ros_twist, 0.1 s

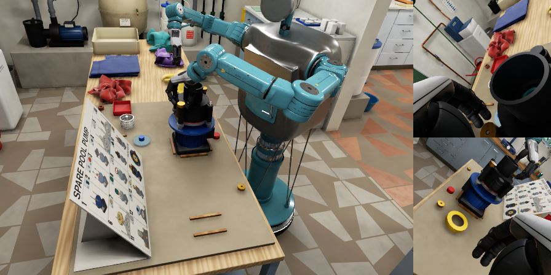R 347 -389 214, 0 0 -100, 51 86 0, 31, tips 15 23 125, 24 70 126, 6 70 125. L 557 19 244, 1 -3 -100, -42 91 -3, 34, tips 15 -23 124, 24 -71 125, 6 -71 125. Base. Camera 995 765 735, -48 -65 -59, -83 56 7

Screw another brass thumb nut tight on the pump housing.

right_twist: {linear: {x: 0.000, y: 0.000, z: 0.000}, angular: {x: 0.00, y: 0.00, z: 0.00}}
right_gripper: {position: 0.031}
right_thumb: {thumb_x: 0.000, thumb_y: 0.000, thumb_z: 0.000}
right_index: {index_x: 0.000, index_y: 0.000, index_z: 0.000}
right_middle: {middle_x: 0.000, middle_y: 0.000, middle_z: 0.000}
left_twist: {linear: {x: -0.049, y: 0.139, z: 0.094}, angular: {x: 0.00, y: 0.00, z: 0.38}}
left_gripper: {position: 0.036}
left_thumb: {thumb_x: 0.000, thumb_y: 0.000, thumb_z: 0.000}
left_index: {index_x: 0.000, index_y: 0.000, index_z: 0.000}
left_middle: {middle_x: 0.000, middle_y: 0.000, middle_z: 0.000}
cmd_vel: {linear: {x: 0.000, y: 0.000}, angular: {z: 0.00}}
